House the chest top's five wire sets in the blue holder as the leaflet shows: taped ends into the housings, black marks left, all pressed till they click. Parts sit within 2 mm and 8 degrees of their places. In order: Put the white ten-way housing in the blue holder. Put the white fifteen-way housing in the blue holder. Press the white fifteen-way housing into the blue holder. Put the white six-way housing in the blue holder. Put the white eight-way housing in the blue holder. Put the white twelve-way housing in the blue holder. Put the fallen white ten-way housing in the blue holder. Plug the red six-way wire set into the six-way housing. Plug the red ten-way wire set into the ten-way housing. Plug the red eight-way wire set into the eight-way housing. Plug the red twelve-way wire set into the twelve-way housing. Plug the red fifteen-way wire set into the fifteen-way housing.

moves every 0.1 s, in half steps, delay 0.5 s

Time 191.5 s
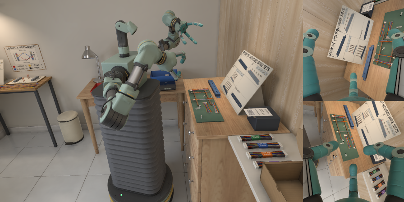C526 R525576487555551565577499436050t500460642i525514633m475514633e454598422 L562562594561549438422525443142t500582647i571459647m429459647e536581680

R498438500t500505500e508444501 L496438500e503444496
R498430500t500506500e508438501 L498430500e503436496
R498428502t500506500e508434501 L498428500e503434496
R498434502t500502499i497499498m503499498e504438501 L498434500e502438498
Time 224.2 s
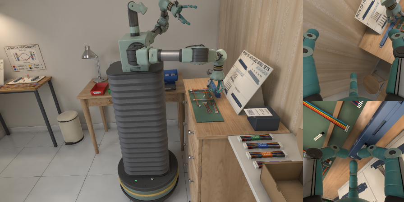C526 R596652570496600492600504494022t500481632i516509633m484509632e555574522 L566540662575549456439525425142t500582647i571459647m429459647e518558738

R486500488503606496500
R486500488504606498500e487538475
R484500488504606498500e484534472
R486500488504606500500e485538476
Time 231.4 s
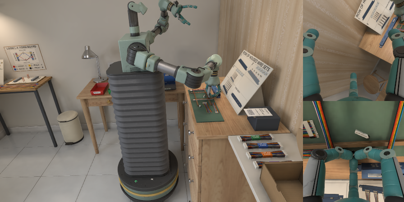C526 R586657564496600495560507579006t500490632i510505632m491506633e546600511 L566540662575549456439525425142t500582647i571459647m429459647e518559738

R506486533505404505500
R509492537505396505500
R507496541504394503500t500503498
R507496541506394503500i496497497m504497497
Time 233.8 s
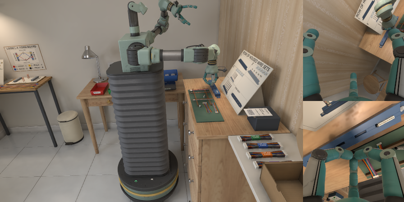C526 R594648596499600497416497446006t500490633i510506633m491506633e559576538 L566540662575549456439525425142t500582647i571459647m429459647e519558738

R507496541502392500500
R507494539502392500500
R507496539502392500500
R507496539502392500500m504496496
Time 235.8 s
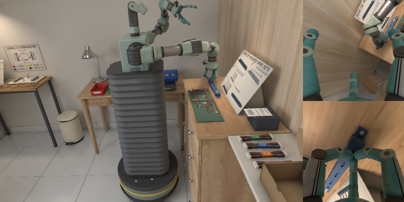C526 R602651625501600500600499495006t500490633i510505633m491505633e558575571 L566540662575549456439525425142t500582647i571459647m429459647e519558738

R498500496
R498502496
R498504496
R498506498
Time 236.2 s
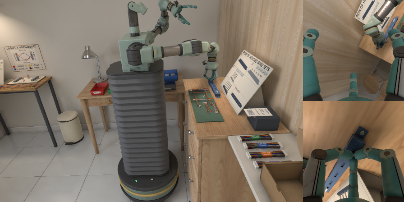C526 R602651624502600500600498495006t500489633i510505633m491505633e558575571 L566540662575549456439525425142t500582647i571459647m429459647e519558738

hold
R496504499
R496504497
R496504497
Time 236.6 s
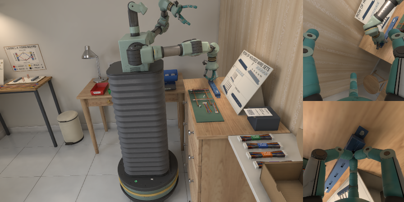C526 R602651624501600500600499495006t500489633i510505633m491505633e558575571 L566540662575549456439525425142t500582647i571459647m429459647e519558738

hold
hold
Ri497497498m503496497
Ri498498498m503497497
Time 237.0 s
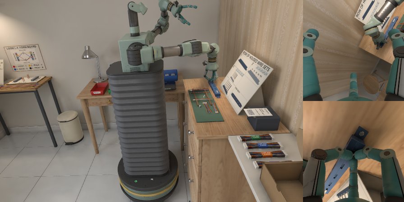C526 R602652625501600500600498495006t500489633i510505633m491505633e558576572 L566540662575549456439525425142t500582647i571459647m429459647e519558738

hold
hold
R498500498500500502500
R498504498t500505497i494496496m506494495
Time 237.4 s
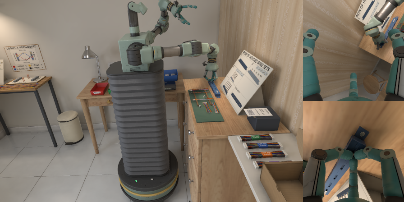C526 R602653624501600500600498495006t500489633i510505633m491505633e558576571 L566540662575549456439525425142t500582647i571459647m429459647e519558738

R498510498t500509494i489493491m511492490
R498516496500500502500t500513491i484490486m516489485
R498524496t500515489i482489484m518488482
R498528496t500516488i480488482m520487480
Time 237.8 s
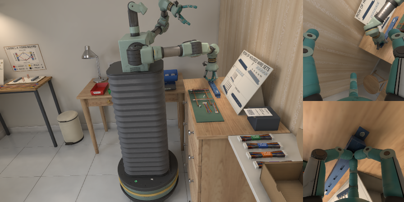C526 R602653624502600500600498495006t500489633i510505632m491505633e558576571 L566540662575549456439525425142t500582647i571459647m429459647e519558738

R496528499
R496526499i480488481m521488480
R496516499m521488481
R496506499
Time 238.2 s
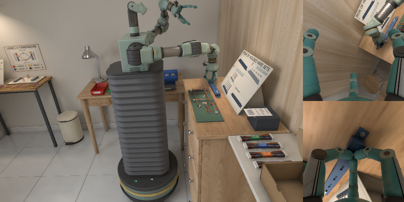C526 R602654624501600500600499495006t500489632i509505632m491505633e557577572 L566540662575549456439525425142t500582647i571459647m429459647e519558738

R496496499
R496490499
R496488499
hold
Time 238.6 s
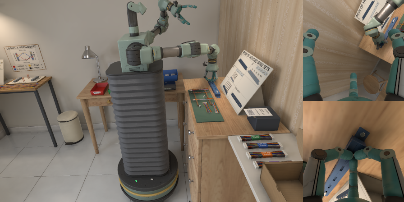C526 R602654624500600500600500495006t500489632i510505632m490505632e557578573 L566539662575549456439525425142t500582647i571459647m429459647e519559738

hold
hold
hold
hold
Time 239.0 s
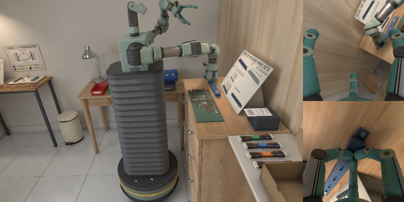C526 R602654624500600499600500495006t500489632i509505632m491505633e557577573 L567540662575549456439525425142t500582647i571459647m429459647e519559738

Rt500513490i484491486m517491485
Rt500505497i494497496m506496496
R498490498t500499500i501500500m499500500
Rt500497500i502501500m498501500
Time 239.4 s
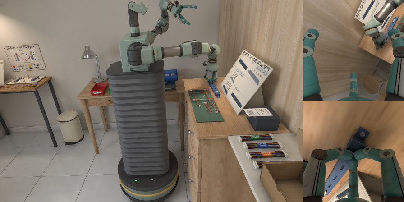C526 R602654624500600499600500495005t500490633i509505633m491505633e557577572 L566540662575549456439525425142t500582647i571459647m429459647e519558738

Rt500496500i504502500m497502500
Rt500495500i505503500m496503500
Rt500490500i509505500m491505500
Rt500492499i507504500m493504499
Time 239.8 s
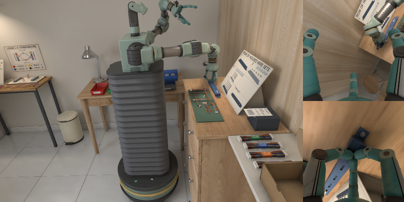C526 R602654624500600500600500495005t500490633i509505633m491505634e557577572 L566540662575549456439525425142t500582647i571459647m429459647e519558738

hold
hold
Rm499501500
hold
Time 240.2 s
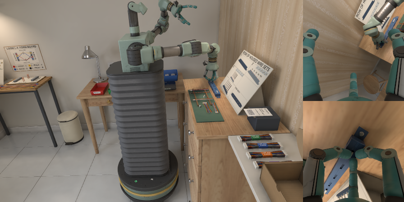C526 R603653625500600500600500495012t500486633i512507633m488507634e557576573 L566540662575549456439525425142t500582647i571459647m429459647e519558738

hold
R496496497
hold
R496494497
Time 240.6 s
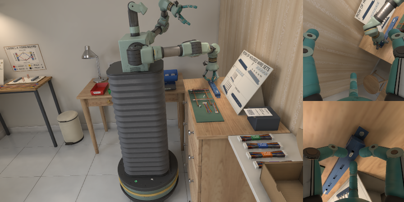C526 R603653625500600500600500495028t500478632i519511633m481510633e557576573 L566540662575549456439525425142t500582647i571459647m429459647e519558738

R493490495502502500500
R482480486502510500500
R468470470500526500500
R456472441500552502500
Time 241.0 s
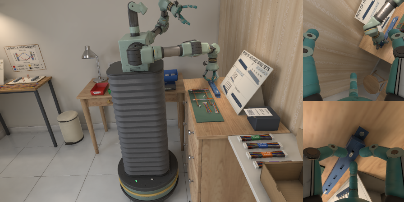C526 R602653625500600500600500495028t500478632i519511633m481511633e557576572 L566540662575549456439525425142t500582647i571459647m429459647e519558738

R451482413499576504500e513488394
R450494393499594506500e507498376
R451498385499602506500
R453500383499604506500
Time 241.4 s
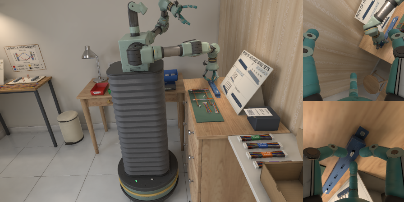C526 R602652624500600500600500494028t500478632i519511633m481511633e558575571 L566540662575549456439525425142t500582647i571459647m429459647e519558738

R451500383497604506500
R451500385497604506500
R451500385495604507500
R451500383495604507500
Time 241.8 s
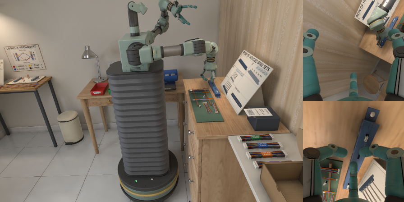C526 R595649613499600500592501461028t500478632i519511633m481511633e560572555 L566540662575549456439525425142t500582647i571459647m429459647e519558738

R453500383493604507500
R453500383493604507500
R453500385493604507500
R451500385491604507500
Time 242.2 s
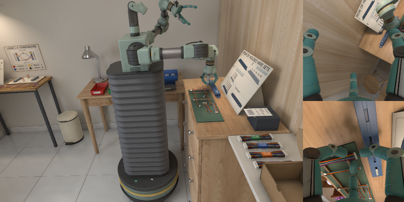C526 R588649595496600501557503418028t500478632i519511633m481511633e558572535 L566540662575549456439525425142t500582647i571459647m429459647e519558738

R451500385491604507500
R451500383489604507500
R451500383489604507500
R451500385489604507500
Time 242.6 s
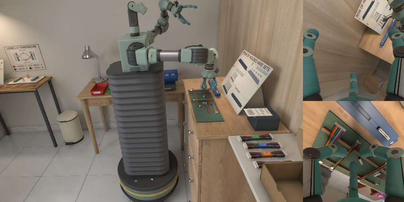C526 R581650577493600501504501400028t500478632i519511633m481511633e553573516 L566540662575549456439525425142t500582647i571459647m429459647e519558738

R454500387487600508500
R459500398489590507500
R465500416489576505500
R475498445492550503500
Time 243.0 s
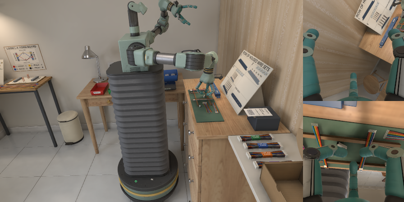C526 R574650559490599501450496414028t500478632i519511633m481511633e544575500 L566540662575549456439525425142t500582647i571459647m429459647e518559738

hold
hold
R498498498
hold
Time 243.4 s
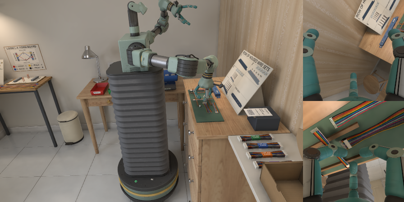C526 R567650541486599502412489453028t500478632i519511633m481511633e533577486 L566540662575549456439525425142t500582647i571459647m429459647e518559738

R498498500500500500500
hold
R498500500
R498510500500498500500
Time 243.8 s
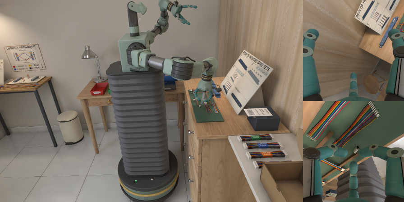C526 R564650534486599502404486474028t500478632i519511633m481511633e527577482 L566540662575549456439525425142t500582647i571459647m429459647e518559738

R498522500
R498528500
R498526500500498500500
R498522500
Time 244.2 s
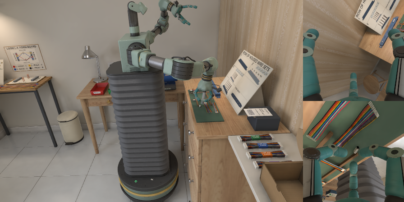C526 R564650534485599501404486474028t500478632i519511633m481511633e528577482 L566540662575549456439525425142t500582647i571459647m429459647e519559738

R498518500
R498512500
hold
hold
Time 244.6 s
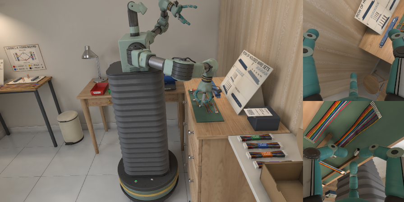C526 R564653534485599501405486473028t500478632i519511633m481511633e528579482 L566540662575549456439525425142t500582647i571459647m429459647e518559738

hold
hold
hold
hold
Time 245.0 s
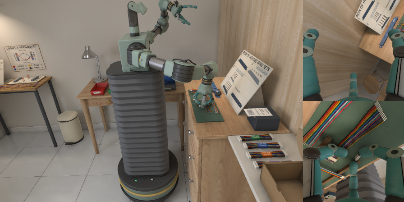C526 R565657535485599501405486473028t500478632i519511633m481511633e528581483 L566540662575549456439525425142t500582647i571459647m429459647e518559738

hold
Rt500505501i495498500m504497501
Rt500505500
Rt500505500
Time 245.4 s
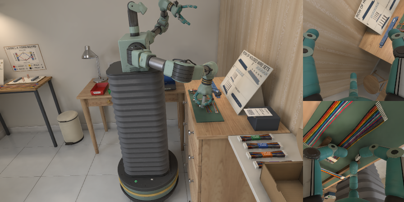C526 R565657535485599501405486473028t500478632i519511633m481511632e528581483 L566540662575549456439525425142t500582647i571459647m429459647e518559738

Rt500502499i497498498m503498498
Rt500506496i492495494m508495494
R496498500t500509494i487492490m513493490
R496494500i489494493m510494493
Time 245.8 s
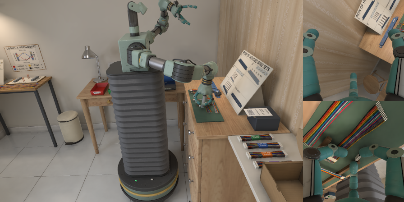C526 R565657535485599501405486473027t500479633i518510633m482511632e528581483 L566540662575549456439525425142t500582647i571459647m429459647e518559738

R498486500t500496504i506503505m495503505
R498472500t500494505
R498458500
R504454516502486498500
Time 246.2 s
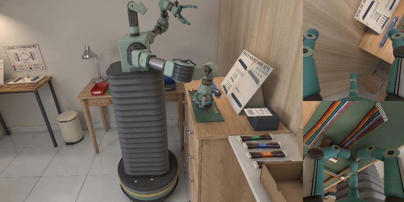C526 R565657535485599501405486473014t500484631i513507631m487507631e528581483 L566540662575549456439525425142t500582647i571459647m429459647e518559738

R513460539505460495500
R522472566507432493500
R531484585509412491500
R534492595507402491500
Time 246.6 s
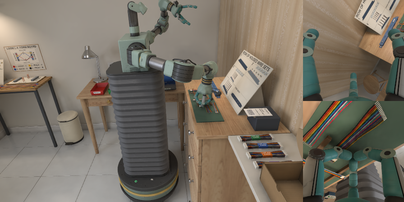C526 R565656535485599501405486473010t500486631i511506631m489506631e528580482 L566540662575549456439525425142t500582647i571459647m429459647e518559738

R536494598507400489500
R536494598507398489500
R534494596505398489500
R536494596505398489500
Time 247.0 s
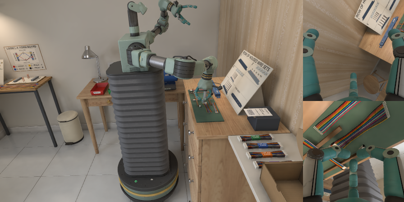C526 R566650539487599501410489458016t500484633i514508633m487508633e531576485 L566540662575549456439525425142t500582647i571459647m429459647e518559738

R534496596503398492500
R536496596501396492500
R536496596499396492500
R536496596497396492500
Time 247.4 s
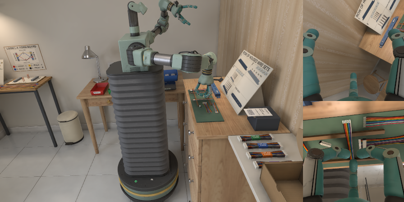C526 R572649554492600499444495417016t500484633i514508633m487508633e541574496 L567540662575549456439525425142t500582647i571459647m429459647e519559738

R534496596497398492500
R534496596495398493500
R534494596495398493500
R534496596493398493500
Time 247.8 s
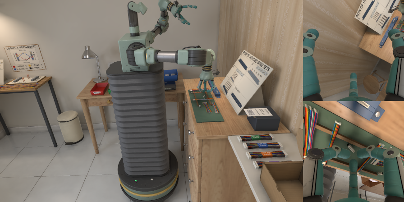C526 R578648570498600498497498400016t500484633i514508633m487508633e550571510 L566540662575549456439525425142t500582647i571459647m429459647e518558738

R536494596491396493500
R536496596489398493500
R536494594487400494500
R532502581489414495500
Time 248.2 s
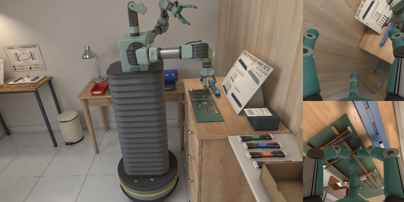C526 R584648585503600496550495414016t500484633i514508633m487508633e556568525 L566540662575549456439525425142t500582647i571459647m429459647e518558738

R527516557492436497500
R522522532496462497500
R512518513498482498500
hold
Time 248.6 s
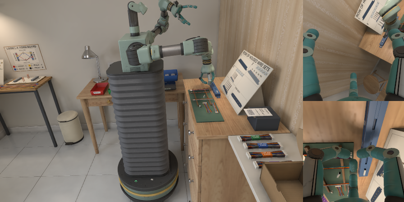C526 R591648601509599495588490454016t500484633i514508633m487508633e559566542 L566540662575549456439525425142t500582647i571459647m429459647e519558738

hold
hold
hold
hold
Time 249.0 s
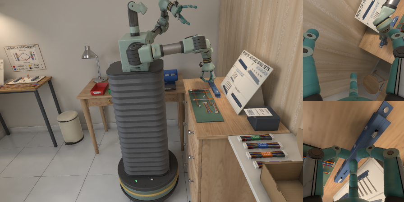C526 R596650612513599494599487493016t500484633i514508633m487508633e559566555 L566540662575549456439525425142t500582647i571459647m429459647e519558738

hold
hold
R498498496
hold
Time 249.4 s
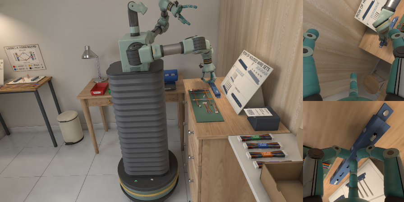C526 R597651612514599494599486496016t500484633i514508633m487508633e559567556 L566540662575549456439525425142t500582647i571459647m429459647e519558738

hold
hold
hold
hold
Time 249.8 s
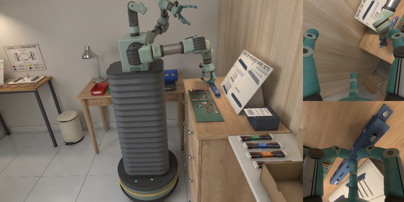C526 R597651613514599494599486496016t500484633i514508633m487508633e559567556 L566540662575549456439525425142t500582647i571459647m429459647e519558738

hold
hold
hold
hold
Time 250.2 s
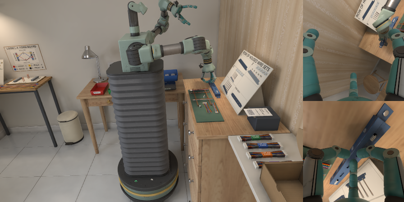C526 R597651612514599494599486495016t500484633i514508633m487508633e559567556 L566540662575549456439525425142t500582647i571459647m429459647e519558738

hold
hold
hold
hold
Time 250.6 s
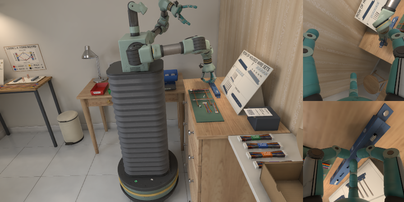C526 R597651612514599494599486495016t500484633i514508633m487508633e559567556 L566540662575549456439525425142t500582647i571459647m429459647e519558738

hold
hold
hold
hold
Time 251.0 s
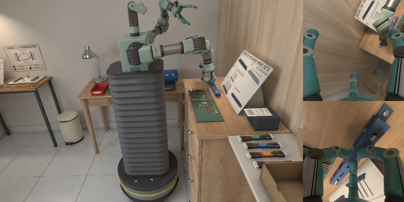C526 R597651612514599494599486495016t500484633i514508633m487508633e559567556 L566540662575549456439525425142t500582647i571459647m429459647e519558738

hold
hold
hold
R487496475500498500500t500499500m499501500
